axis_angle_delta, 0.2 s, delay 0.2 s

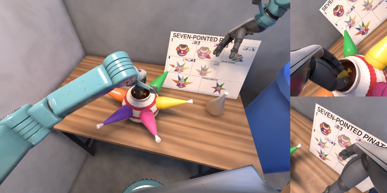R 517 -416 272, -32 50 -80, 86 -20 -47, 96, tips 15 -12 123, 21 106 124, 4 107 125. L 473 -62 171, 0 0 -100, -91 41 0, 19, tips 15 -27 125, 22 -61 125, 5 -61 125. Base. Camera 136 -15 571, 60 -12 -79, -20 -98 0

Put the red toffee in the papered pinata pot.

right position: 0.0 0.0 0.0; rotation: 0.69 -0.19 -0.70 0.1; thumb: 0.0 0.0 0.0; index: 0.0 0.0 0.0; middle: 0.0 0.0 0.0
left position: 1.5 3.5 4.2; rotation: 0.43 0.13 0.89 5.7; gripper: 4.3; thumb: 0.0 1.2 0.0; index: 0.0 -1.5 0.0; middle: 0.0 -1.5 0.0
